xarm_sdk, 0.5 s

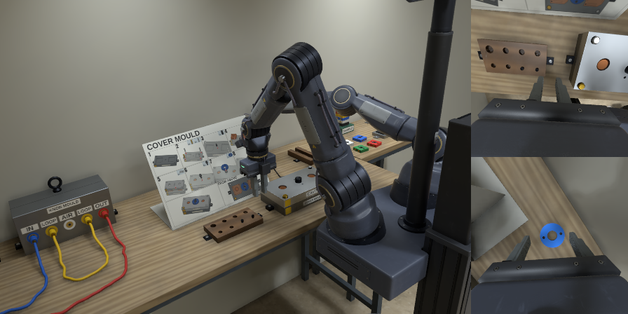R 696 62 55, 17 30 -94, 87 -49 0, 80. L 348 274 107, 0 -1 -100, 0 -100 1, 24. Base. Camera -566 901 732, 78 -47 -41, -54 -84 -7
right.set_servo_cartesian([696.2, 61.8, 55.0, -179.9, -20.1, 60.6])
right.set_gripper_position(617)
left.set_servo_cartesian([348.5, 274.2, 107.4, 179.6, 0.1, 0.1])
left.set_gripper_position(185)
base.move(0.0, 0.0, 0.0)

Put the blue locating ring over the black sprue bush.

right.set_servo_cartesian([696.5, 61.6, 54.4, -179.9, -20.1, 60.6])
left.set_servo_cartesian([343.3, 310.3, 86.2, 179.9, 0.2, 0.2])
base.move(0.0, 0.2, 0.0)
